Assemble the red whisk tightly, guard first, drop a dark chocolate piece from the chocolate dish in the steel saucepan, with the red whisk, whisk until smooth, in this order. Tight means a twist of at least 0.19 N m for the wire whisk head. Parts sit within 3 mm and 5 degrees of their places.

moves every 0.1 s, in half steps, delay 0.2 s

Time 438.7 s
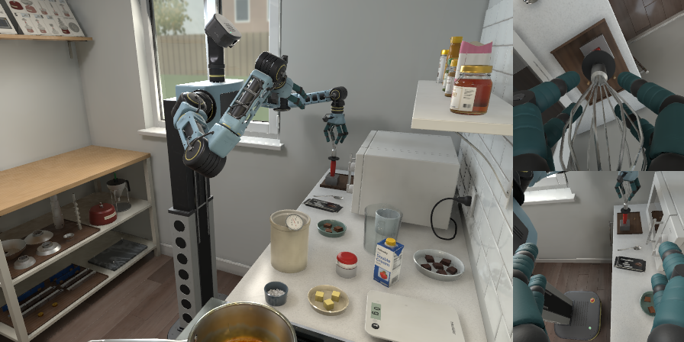C519 R522535541524548584593512466111t519434631i519566631m481566631r481434631e462567478 L594602660499600501442499581035t519525631i519475631m481475631r481525631e531561700

L498502501500506500500t500496500m500504500r500496500
L498502501500506500500t500496500i500505500m500504500r500496500
L498500501500510500500t500496500i500504500m500504500r500499500
L498502501500516500500t500496500i500504500m500504500r500501500
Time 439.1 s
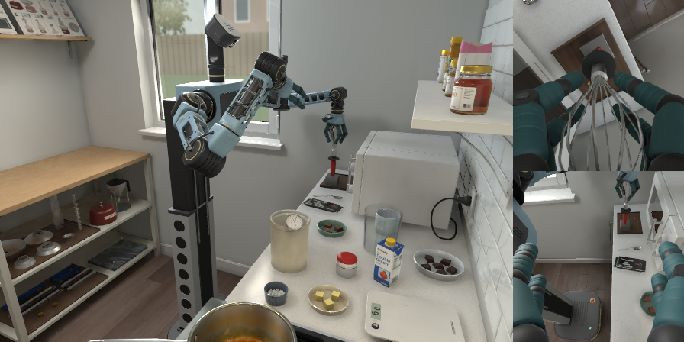C519 R522535540524548584593511466111t519434631i519566631m481566631r481434631e462567478 L595602660500600501444499583024t519520631i519480631m481480631r481522631e531561700

L498500501500528500500t500496500i500504500m500504500r500501500
L497500499498546501500t500496500i500504500m500504500
L496500501498578501500t500496500i500504500m500499500
L496500501498610501500t500496500i500504500
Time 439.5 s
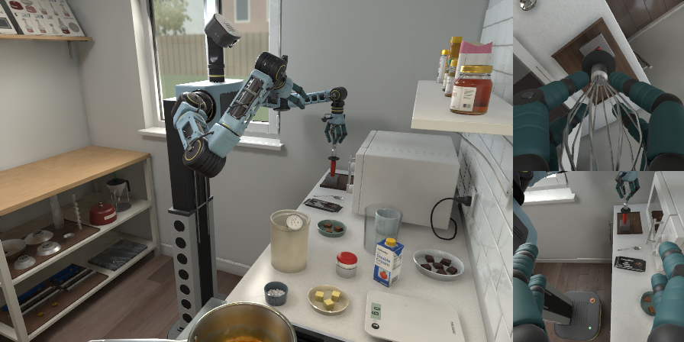C519 R522535540524548584593512466111t519434631i519566631m481566631r481434631e462567478 L595602660500600501454499589015t519516631i519484631m481483631r481523631e531561700

L498500501500634500500t500501500i500504500
L498500501500644500500i500504500
L498502501500648500500i500504500
L498502501500650500500i500504500
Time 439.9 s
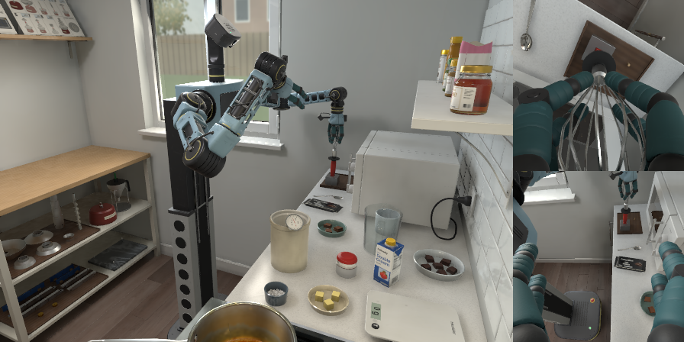C519 R522535540524548584593511466111t519434631i519566631m481566631r481434631e462567478 L595602660500600500515500599010t519515631i519489631m481481631r481523631e531560700

L498500501500650500500t500496498i500506497m500506498r500493498
L498500501500650500500t500488495i500517491m500518493r500481493
L498500501500650500500t500481492i500526484m500528487r500471487
L498500501500650500500t500482491i500528482m500528485r500472486
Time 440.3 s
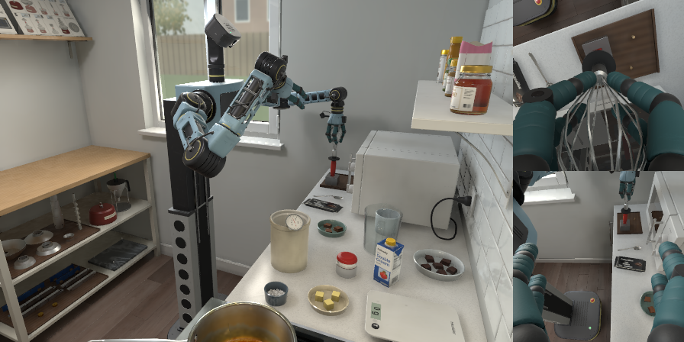C519 R522535540524548584593512466111t519434631i519566631m481566631r481434631e462567478 L595602660500600500587500550004t519512629i519492630m481486630r481517630e531559701

L498500501500650500500t499484492m500524487r500476489
L496498499500650500500i500526483r500478489
L496498499500650500500r500476488
L496498499500650500500
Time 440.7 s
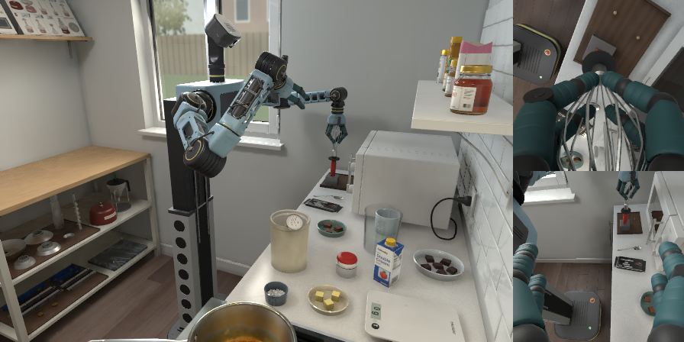C519 R522535541524548584593511466111t519434631i519566631m481566631r481434631e462567478 L595602660499600500596501473001t520510629i519493630m481489629r481515629e531558701

L497498499500650500500
L496498499500652500500
L496498499500652500500
L496498499500650500500
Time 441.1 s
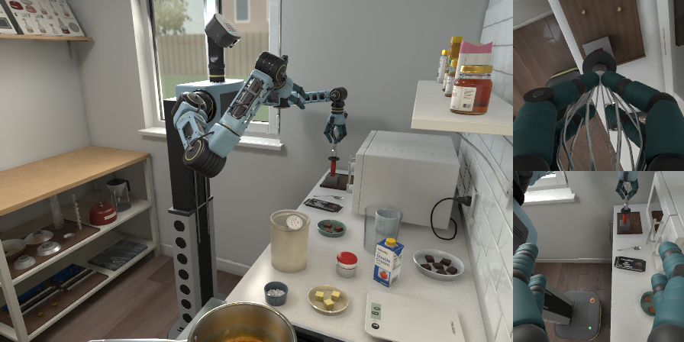C519 R522535541524548584593512466111t519434631i519566631m481566631r481434631e462567478 L595603660500600501556501417001t520510629i519493630m481489629r481515629e531557701

L496498499500650500500
L496498499500650500500
L496498499501650502500
L498498501501650502500
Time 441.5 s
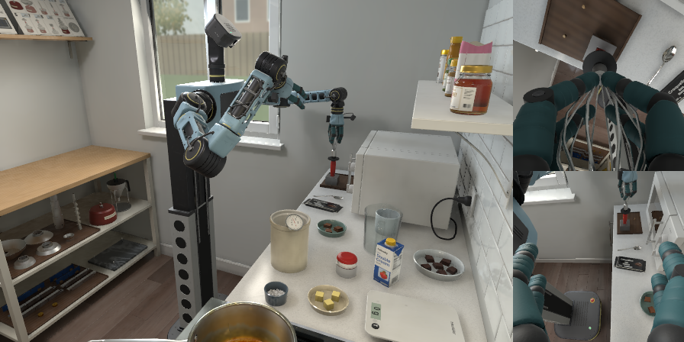C519 R522535541524548584593512466111t519434631i519566631m481566631r481434631e462567478 L595603660500600501480501402001t520510629i519493630m481489629r481515629e531556701

L498498501501650502500
L496498501499650503500
L496498501501650502500
L496498501501652502500
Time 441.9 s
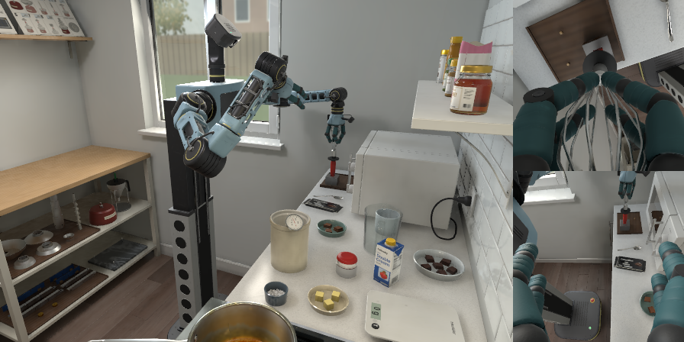C519 R522535540524548584593512466111t519434631i519566631m481566631r481434631e462567478 L595603660500600501416500446001t520510629i519493630m481489629r481515629e531556701

L496498501501652502500
L496498501501644502500
L496498501501606502500
hold
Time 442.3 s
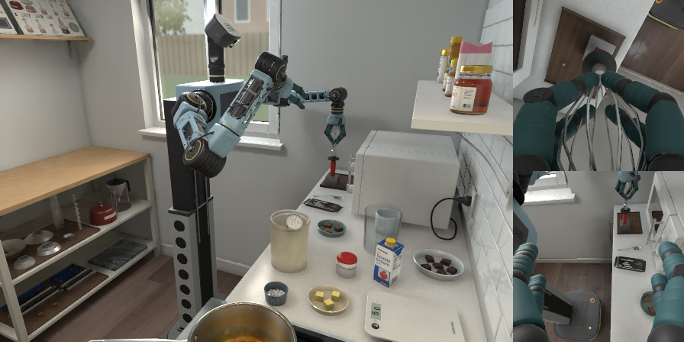C519 R522535540524548584593512466111t519434631i519566631m481566631r481434631e462567478 L595603660500600500405500531001t520510629i519493630m481489629r481515629e531556701

hold
Lt499488494i500523486m500519489r500480490
Lt499491496i500518490m500514493r500485493
hold
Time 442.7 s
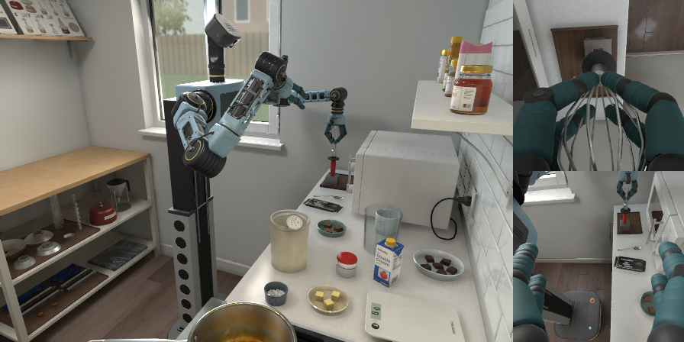C519 R522535540524548584593512466111t519434631i519566631m481566631r481434631e462567478 L595603660500600500412500548001t520510629i519493630m481489629r481515629e531556701

Lt499491496i500517490r500485494
L496496499502498499500t499497498i500510494m500508496r500490496
L496494499502494499500t499507501i500495499m500496500r500501500
L498494501500490500500t499514502i500484501m500487502r500509502
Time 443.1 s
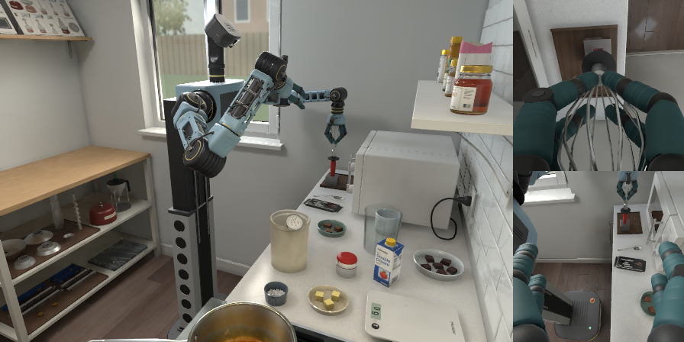C519 R522535540524548584593512466111t519434631i519566631m481566631r481434631e462567478 L595603660500600500412500548002t520511629i519492630m481489629r481515629e531556701

L498496501500484500500t499514502i500483501m500486502r500510502
L497498499500472500500t499511502i500484501m500487502r500510502
L497500499500452500500t500504501i500493501m500494501r500505501
L497500499500420500500i500498500m500499500r500502500
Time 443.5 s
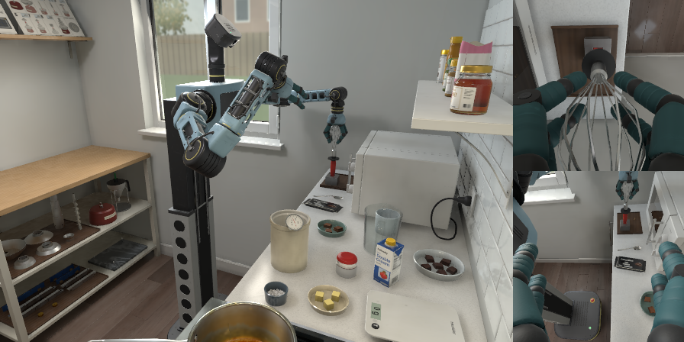C519 R522535541524548584593511466111t519434631i519566631m481566631r481434631e462567478 L595602660500600501408499538035t519526631i519475631m481475631r481525631e531556701

L498498501499388498500t500499500i500501500
L496498501499366498500r500499500
L496498501501356497500
L496498499500352500500
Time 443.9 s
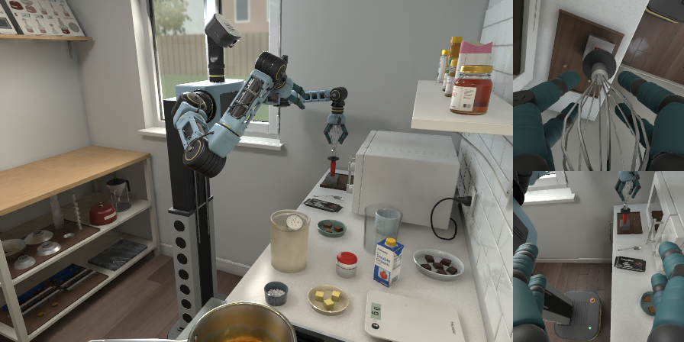C519 R522535540524548584593512466111t519434631i519566631m481566631r481434631e462567478 L595602660500600500402500482035t519526632i519474631m481475631r481526631e531556701

L497498499500350500500
L497500499499350498500
L497500499501350497500
L496500501501350497500
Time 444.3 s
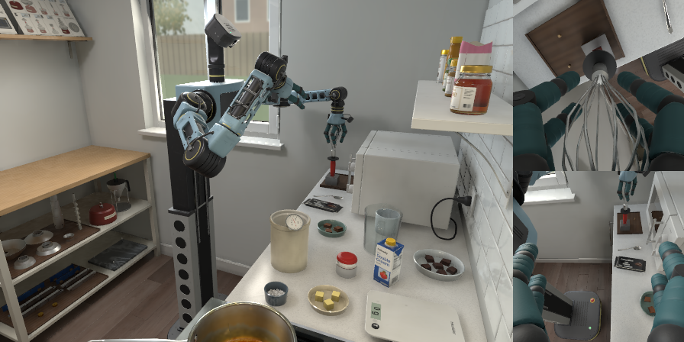C519 R522535541524548584593512466111t519434631i519566631m481566631r481434631e462567478 L595602660499600500436500423035t519525632i519475631m481475631r481525631e531556701

L496498501500350500500
L496498501500350500500
L497498499500350500500
L497500499502350499500
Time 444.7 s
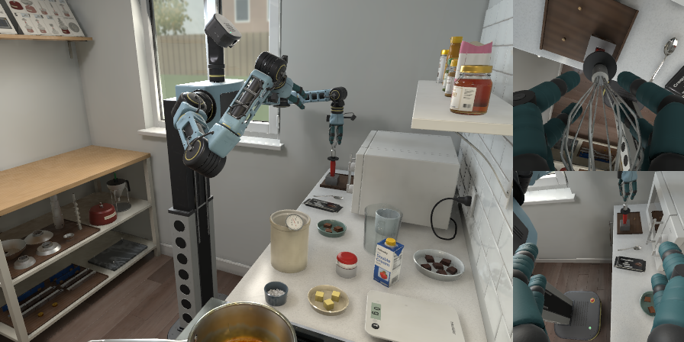C519 R522535541524548584593511466111t519434631i519566631m481566631r481434631e462567478 L595602660500600500510500400035t519525632i519475631m481475631r481525631e531557701

L497500499502350499500
L496500499501350497500
L496498499501350497500
L496498501499350498500
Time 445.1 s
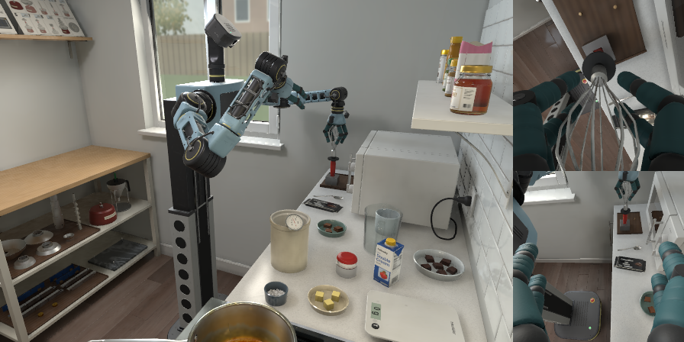C519 R522535540524548584593512466111t519434631i519566631m481566631r481434631e462567478 L595602660500600501578501438035t519525632i519475631m481475631r481525631e531557701

L498500501500350500500
L498500501500350500500
L497500499500350500500
L497498499500350500500
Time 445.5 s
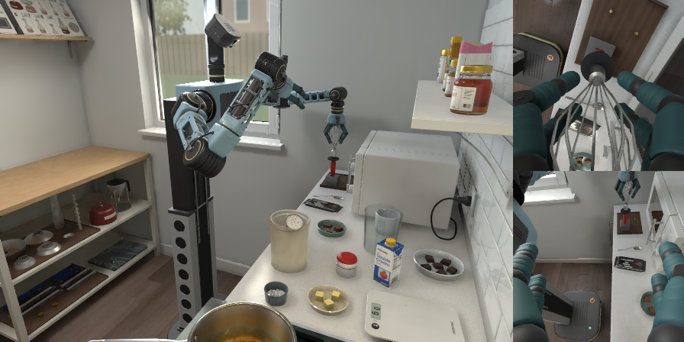C519 R522535541524548584593512466111t519434631i519566631m481566631r481434631e462567478 L595602660500600500597500522035t519525632i519475631m481475631r481525631e531558701

L497498499500350500500
L496500501502350499500
L496500501502350499500
L496500501501352497500
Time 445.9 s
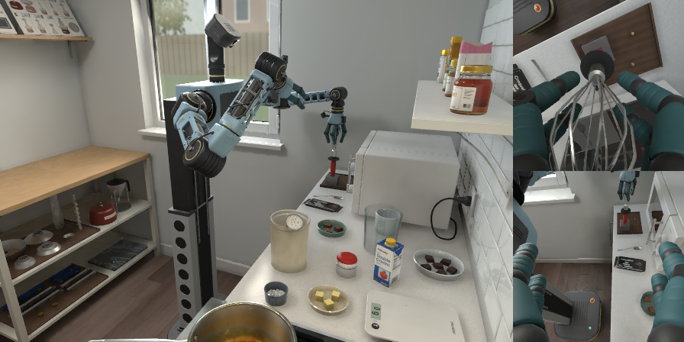C519 R522535541524548584593512466111t519434631i519566631m481566631r481434631e462567478 L595602660500600500560500580035t519525632i519475631m481475631r481525631e531559700

L497498499499352498500e502516493
L497498499499350498500
L497500499500358500500
L498500501500394500500
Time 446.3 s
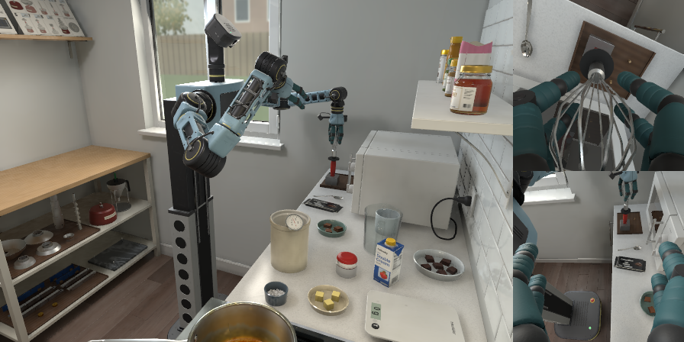C519 R522535541524548584593512466111t519434631i519566631m481566631r481434631e462567478 L595602660500600501486499599035t519525632i519475631m481475631r481525631e531560700

L496500501500438500500
hold
hold
hold
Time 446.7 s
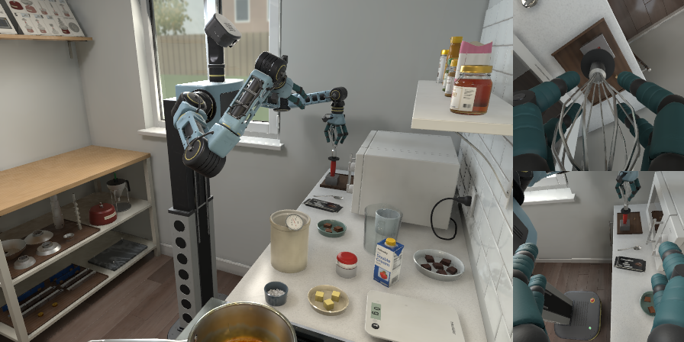C519 R522535540524548584593512466111t519434631i519566631m481566631r481434631e462567478 L595602660500600501443499582035t519525632i519475631m481475631r481525631e531561700

hold
L497500499500502500500t500494500i500505500m500505500r500494500
L499502498500504500500
L499502498500506500500t500494500i500505500
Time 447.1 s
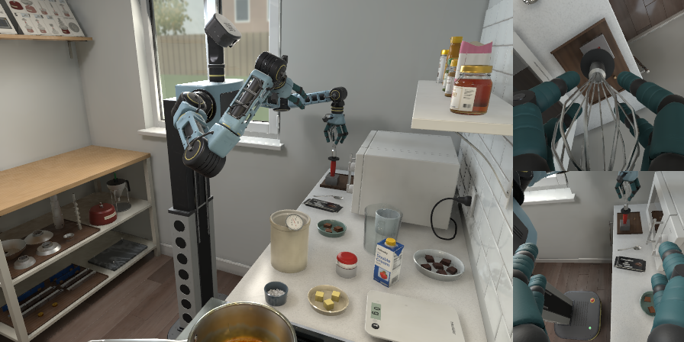C519 R522535541524548584593512466111t519434631i519566631m481566631r481434631e462567478 L595602660500600501443499582033t519524632i519475631m481475631r481524631e531561700

L497502499500506500500t500494500i500505500m500505500r500494500
L498500501500510500500t500494500i500505500m500504500r500494500
L498500501500516500500t500494500i500505500m500504500r500494500
L498500501500528500500t500494500i500501500m500504500r500494500
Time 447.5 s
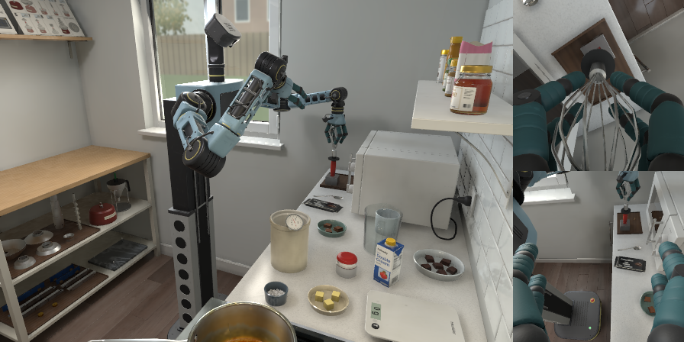C519 R522535540524548584593511466111t519434631i519566631m481566631r481434631e462567478 L595602660500600501445499584019t519516632i519481631m481481631r481517631e531561699

L498500501500546500500t500494500m500504501r500494500
L496500501500578500500t500499499i500499500m500504500r500494500
L496500501500610500500m500499500r500497500
L496500499500632500500t500490496i500514495m500512495r500489495
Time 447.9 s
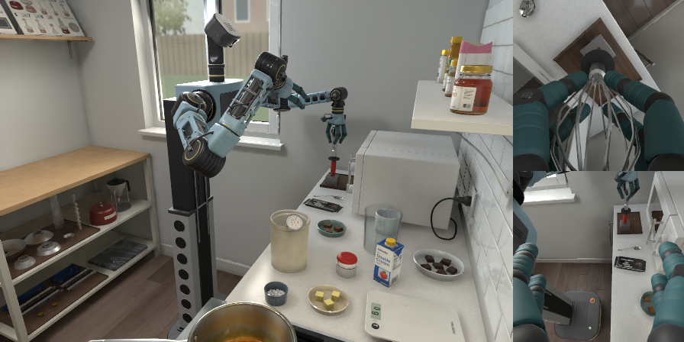C519 R522535540524548584593512466111t519434631i519566631m481566631r481434631e462567478 L595602660499600501464499593014t519512632i519482631m481484632r481511632e531561699

L497500499500644500500t500482492i500525489m500523489r500478488
L497500499500648500500t500477489i500532483m500532482r500470481
L497500499500650500500t499480489i500529484m500529483r500471481
L496498499498650501500t499481490m500528484
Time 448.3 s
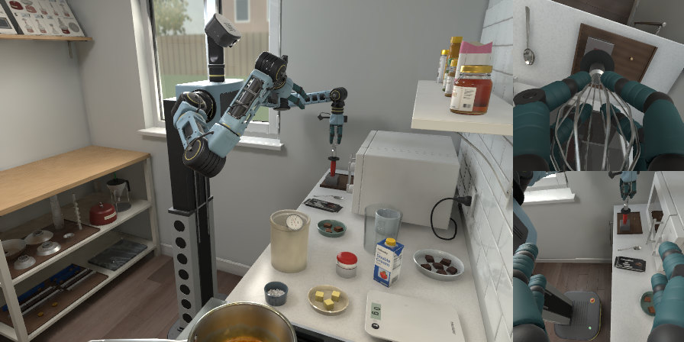C519 R522535541524548584593512466111t519434631i519566631m481566631r481434631e462567478 L595603660500600501535499594006t519509630i519486630m481488630r481509631e531560700

L496498499498650501500
L496498499500650500500
L496498499500650500500
L496498501501650502500
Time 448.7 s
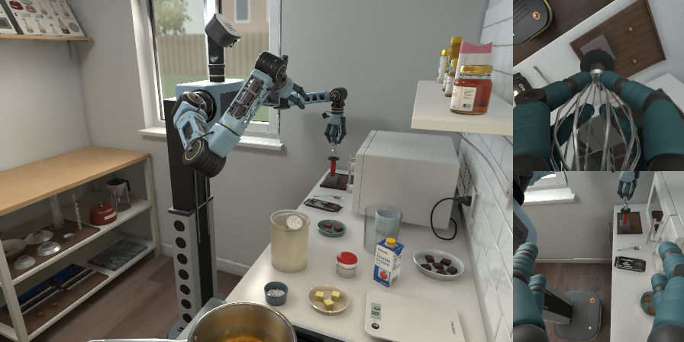C519 R522535541524548584593512466111t519434631i519566631m481566631r481434631e462567478 L595603660500600500591500540006t520508630i519486630m481488630r481508630e531558701

L496498501501650502500
L496498501501650502500
L496498501500650500500
L496498501500650500500
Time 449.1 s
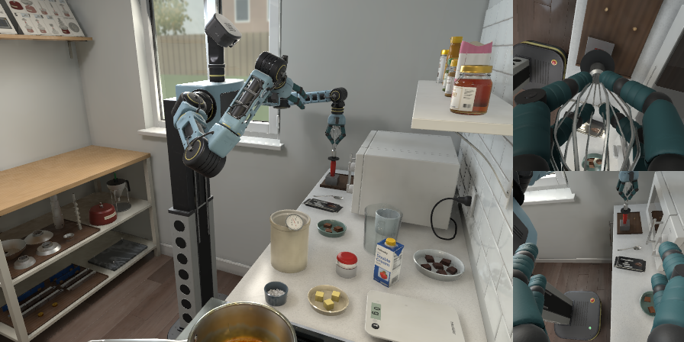C519 R522535540524548584593512466111t519434631i519566631m481566631r481434631e462567478 L595603660500600500589500454006t520508630i519486630m481488630r481508630e531558701

L496498501500650500500
L496498501500650500500
L498498501500650500500
L498498501500650500500
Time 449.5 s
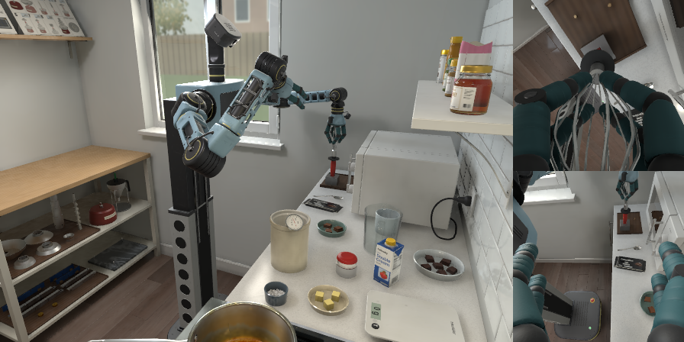C519 R522535540524548584593512466111t519434631i519566631m481566631r481434631e462567478 L595603660500600500529500404006t520508630i519486630m481488630r481508630e531557701

L498498501502650499500
L496498501502650499500
L496498501502650499500
L498498501500650500500
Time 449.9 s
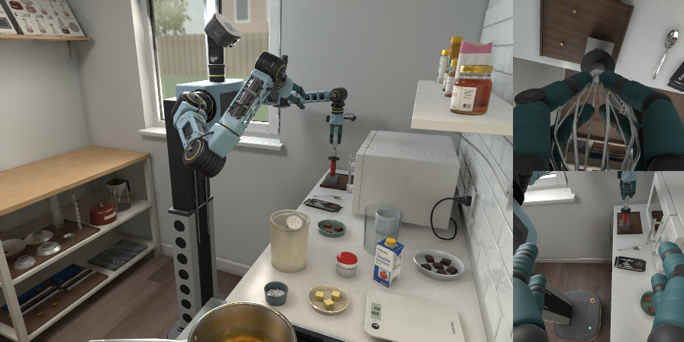C519 R522535540524548584593512466111t519434631i519566631m481566631r481434631e462567478 L595603660500600500461500408006t520508630i519486630m481488630r481508630e531556701

L498498501500650500500
L498498501500650500500
L497498499500650500500
L497498499500650500500t498482491i501528484m501527484r501472481
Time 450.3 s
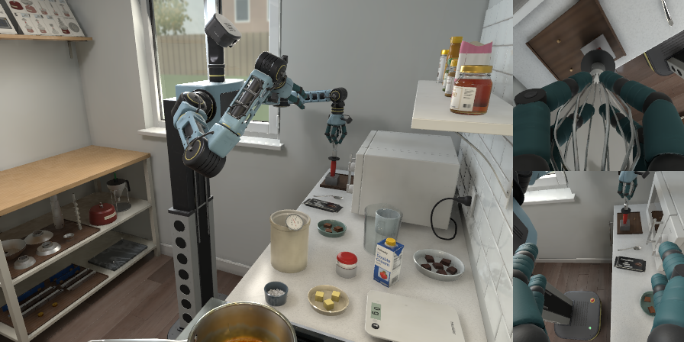C519 R522535541524548584593512466111t519434631i519566631m481566631r481434631e462567478 L595603660500600500407500464006t520508630i519486630m481488630r481508630e531556701

L497498499500642500500
L497498499500606500500
hold
hold
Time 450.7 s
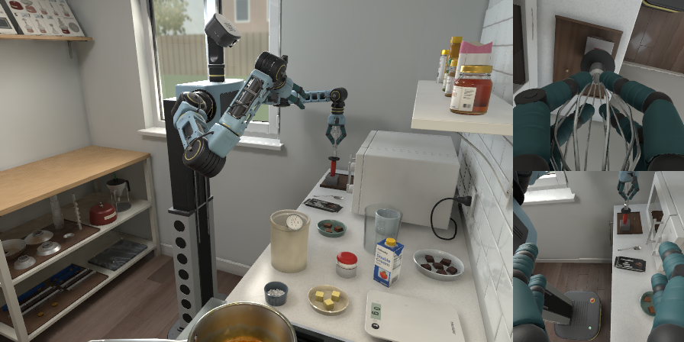C519 R522535541524548584593512466111t519434631i519566631m481566631r481434631e462567478 L595603660499600500407499537006t519508630i519486630m481488630r481508630e531556701

Lt499485492i501524487m501524486r501475484
Lt499488495i501519491m501519491r501480488
Li501519491m501519491r501480488
Lt499491496i501515493m501515493r501484491
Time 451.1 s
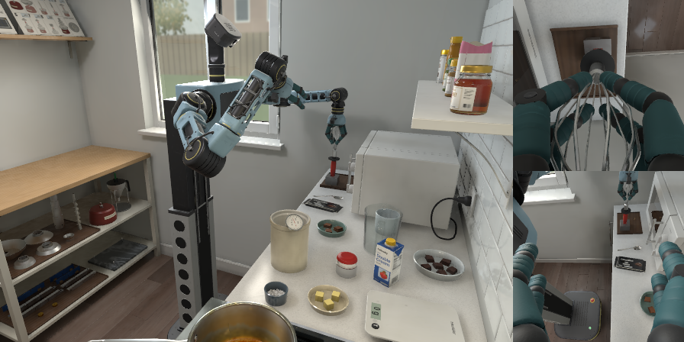C519 R522535541524548584593512466111t519434631i519566631m481566631r481434631e462567478 L595603660499600501412499547007t519509630i519486630m481488630r481509630e531556701

L496496499499498498500t500497499i500505498m500505498r500494498
L496494501499494498500t500501500i500499500m500499500r500501500
L496494501499490498500t500503500i500497500m500497500r500503500
L496496501500484500500t500504500i500496500m500496500r500504500
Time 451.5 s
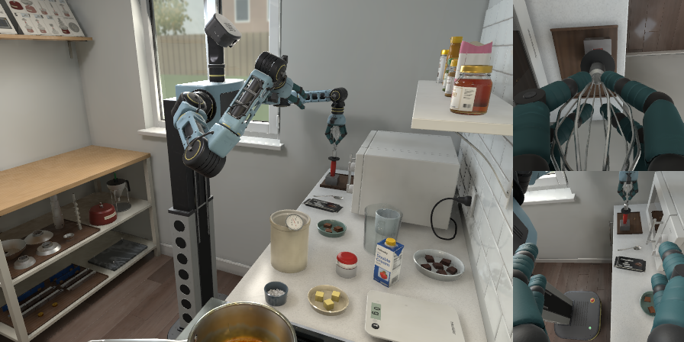C519 R522535541524548584593512466111t519434631i519566631m481566631r481434631e462567478 L595603660500600500412499547009t519511631i519485630m481486630r481510631e531556701

L496496499500470500500t499514499i500487500m500487500r500515499
L496498499502452499500t499516499i500485500m500486500r500517499
L497498499502420499500t499512500i500487500m500489500r500512500
L497500499502390499500t500503500i500498500m500498500r500504500
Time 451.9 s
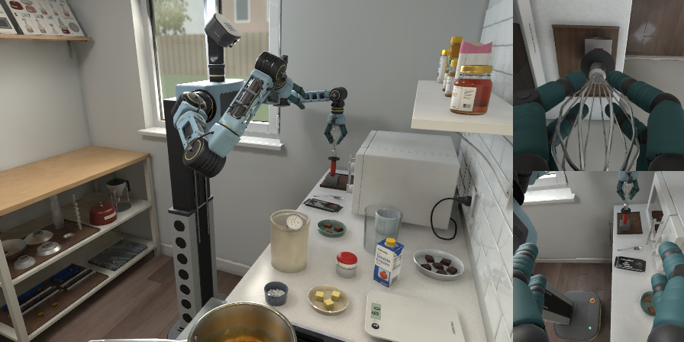C519 R522535541524548584593512466111t519434631i519566631m481566631r481434631e462567478 L595602660500600500406500534031t519522630i519475631m481476631r481521631e531555701

L498498501499368498500i500504500m500502500
L498500501499358498500
L498498501499354498500
L497498499499354498500
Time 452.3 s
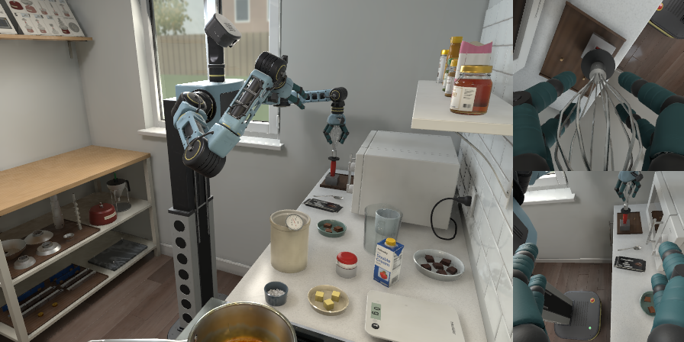C519 R522535540524548584593512466111t519434631i519566631m481566631r481434631e462567478 L595602660500600501404500473037t519526631i519473631m481474631r481526631e531556701

L496498499500352500500
L496500499500352500500
L496500501502352499500
L498498501502352499500
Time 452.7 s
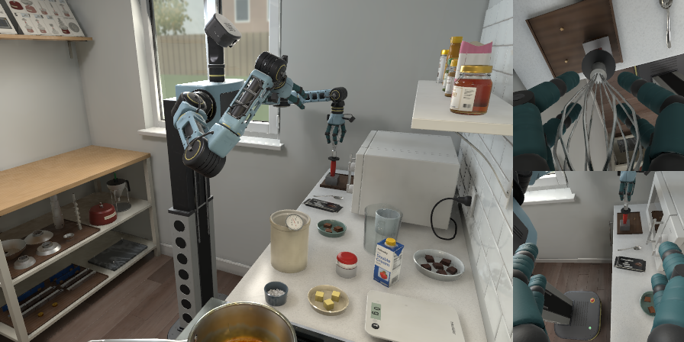C519 R522535541524548584593512466111t519434631i519566631m481566631r481434631e462567478 L595602660499600500460500408035t519526631i519474631m481474631r481526631e531556701

L498498501501352497500
L497498499499352498500
L496498499499352498500
L496498499500352500500
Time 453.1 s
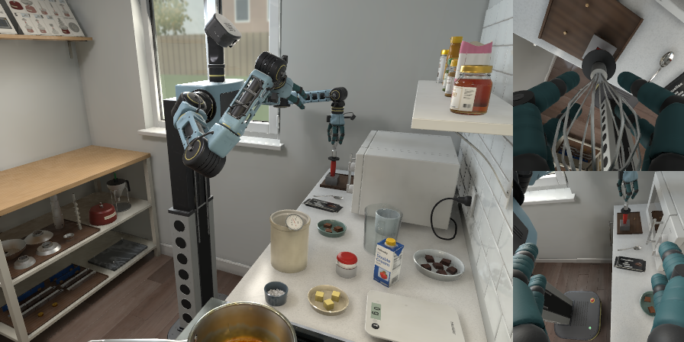C519 R522535541524548584593512466111t519434631i519566631m481566631r481434631e462567478 L595602660500600500536500407035t519526631i519474631m481474631r481525631e531557701

L496500499500352500500
L497500499502352499500
L498500501502352499500
L498498501502352499500
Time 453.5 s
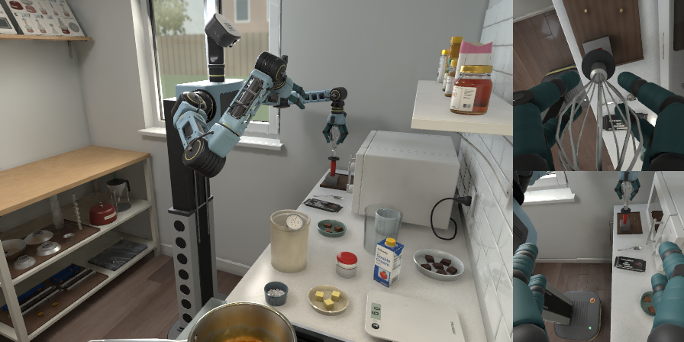C519 R522535541524548584593512466111t519434631i519566631m481566631r481434631e462567478 L595602660500600500587500451035t519526631i519474631m481474631r481525631e531557701

L496498501500352500500
L496498501499352498500
L497498499499352498500
L497500499500360500500
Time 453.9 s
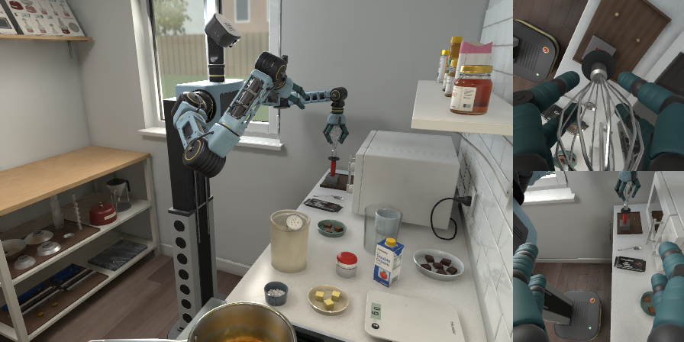C519 R522535540524548584593512466111t519434631i519566631m481566631r481434631e462567478 L595602660500600500593500537035t519526631i519474631m481474631r481525631e531558701

L497500499500396500500
hold
hold
hold
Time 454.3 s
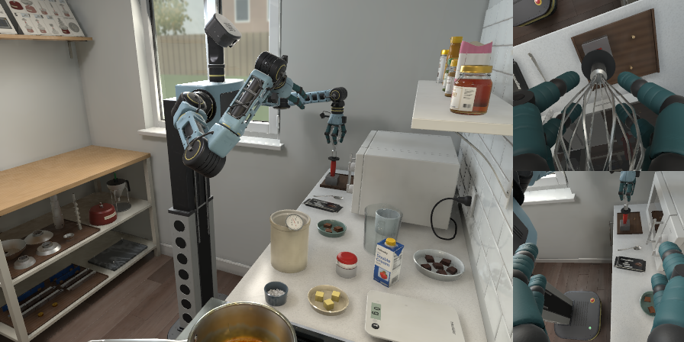C519 R522535540524548584593512466111t519434631i519566631m481566631r481434631e462567478 L595602660500600500561500579035t519526631i519474631m481474631r481525631e531559700

hold
hold
L496500501t500496500i500504500m500504500r500496500
L496500501500504500500
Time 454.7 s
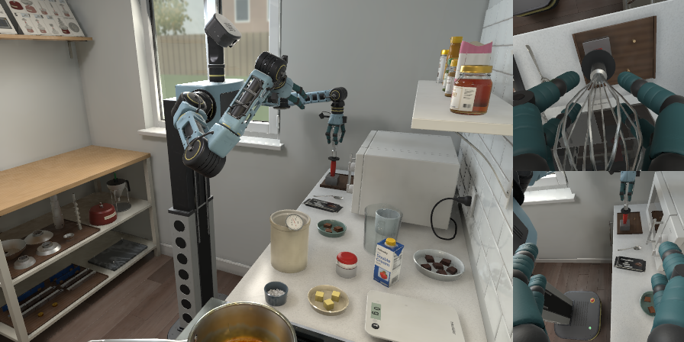C519 R522535541524548584593512466111t519434631i519566631m481566631r481434631e462567478 L595602660500600500560500580035t519526631i519474631m481474631r481525631e531559700

Li500504500m500504500r500496500
L496500501500508500500t500496500i500504500m500504500r500496500
L498500501500510500500i500504500m500504500r500496500
L498500501500516500500t500496500i500504500m500504500r500496500
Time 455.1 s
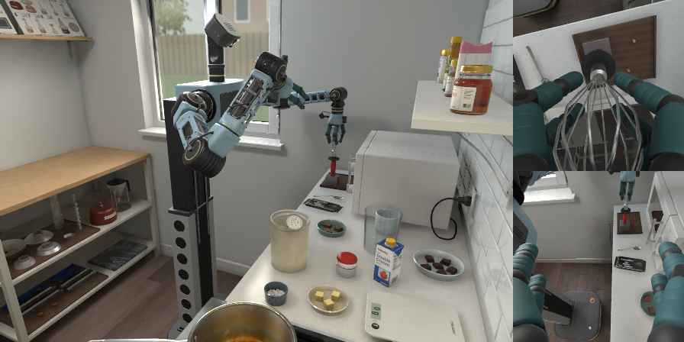C519 R522535540524548584593512466111t519434631i519566631m481566631r481434631e462567478 L595602660500600500561500579027t519521630i519479631m481479631r481521631e531558700

L497500499500528500500t500496500i500504500m500504500r500496500
L497500499500546500500i500504500m500504500r500496500
L497500499500578500500t500496500i500504500m500504500r500496500
L496500501500608500500i500504500m500504500r500496500
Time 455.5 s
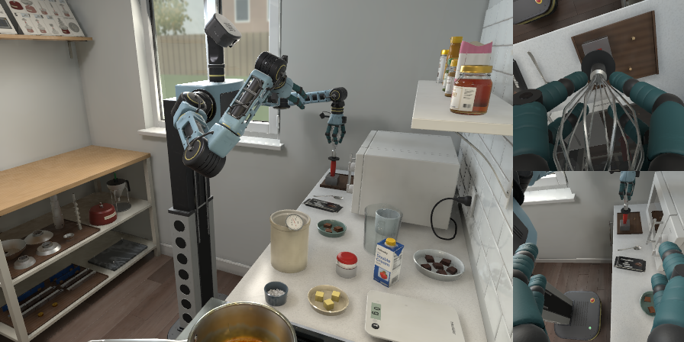C519 R522535540524548584593512466111t519434631i519566631m481566631r481434631e462567478 L595603660500600500571500571017t519517630i519483631m481483631r481517631e531558700

L496500501500628500500t500496500i500504500m500504500r500496500
L496500501500640500500t500496500i500504500m500505500r500501500
L498500501500644500500t500496500i500499500m500503500r500501500
L498500501500646500500t500499500i500501500r500498500
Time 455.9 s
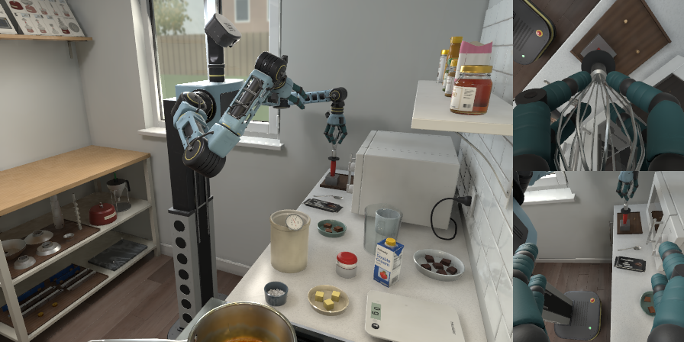C519 R522535540524548584593512466111t519434631i519566631m481566631r481434631e462567478 L595603660500600500600500508012t519514631i519486631m481485632r481515631e531558701

L498500501500646500500t500492497i500513495m500513495r500485495
L496500501500642500500t499485492i500525487m500525487r500475488
L496500501500622500500t499479489i500531482m500532481r500469482
L496498501500598500500t499482490m500529482
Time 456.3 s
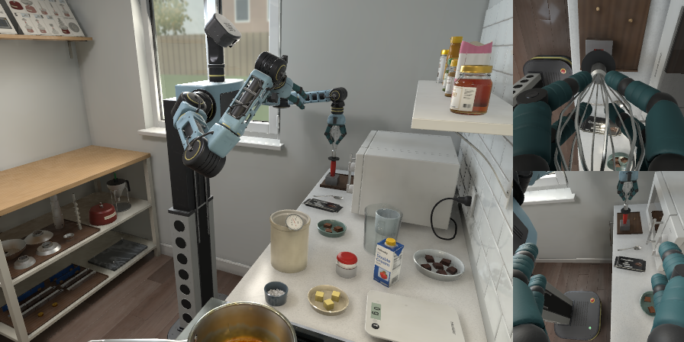C519 R522536540524548584593512466111t519434631i519566631m481566631r481434631e462567478 L595603660500600501583500444008t519512630i519488631m481488631r481513631e531557701

L496498499500580500500m500527484
L496496499500570500500
L496496499500566500500t500484492
L497496499500566500500
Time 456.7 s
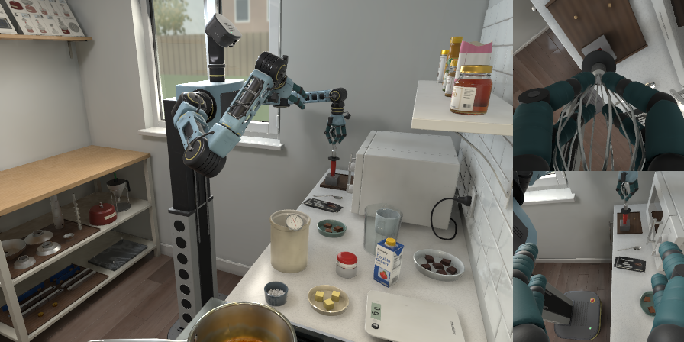C519 R522535541524548584593512466111t519434631i519566631m481566631r481434631e462567478 L595603660500600500546500411005t519510629i519489630m481490630r481512630e530557701

L497498499500566500500
L497498499500566500500
L496498501500564500500
L496498501500564500500
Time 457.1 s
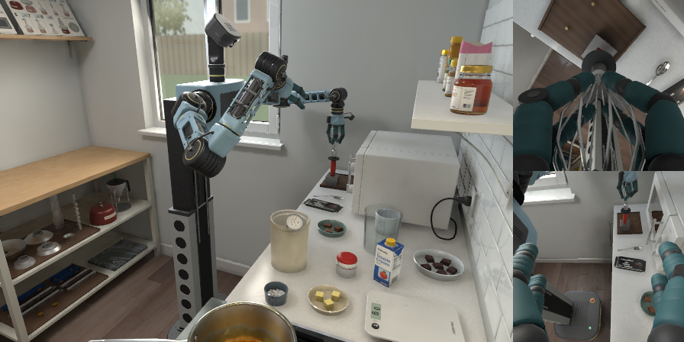C519 R522535541524548584593512466111t519434631i519566631m481566631r481434631e462567478 L595603660500600500513500401005t520510629i519489630m481490630r481512630e531556701

L498498501500564500500
L497498499500566500500
L497498499500566500500
L496498499500566500500
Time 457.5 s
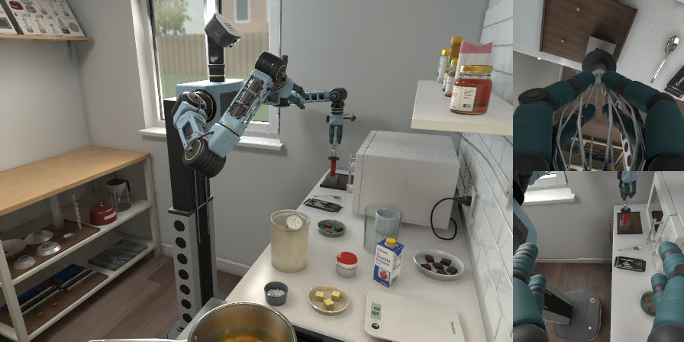C519 R522535541524548584593512466111t519434631i519566631m481566631r481434631e462567478 L595603660500600500478500402005t520510629i519489630m481490630r481512630e531556701

L496498501500566500500t499484492m500525485
L496498501500564500500
L496498501500564500500
L496496499501564502500
